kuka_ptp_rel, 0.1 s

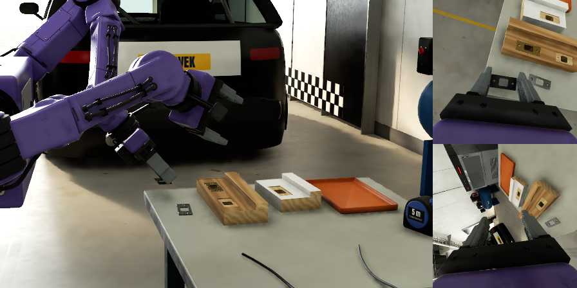R joints 132 84 65 132 83 43 94, 499 -182 1067, 66 59 -46, -39 -25 -89, 71. L joints 138 19 54 138 48 77 109, 410 63 900, 65 5 -76, 14 -99 6, 56. Torso joints 656. Camera 267 -1461 1316, 16 96 -22, 99 -16 1

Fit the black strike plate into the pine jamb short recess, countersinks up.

R: PTP_REL {A1 0.01, A2 0.06, A3 0.01, A4 0.03, A5 0.02, A6 0.02, A7 -0.05}
L: PTP_REL {A1 -0.66, A2 2.81, A3 1.11, A4 -0.67, A5 1.25, A6 -1.60, A7 0.03}
L: GRIP(45.8)
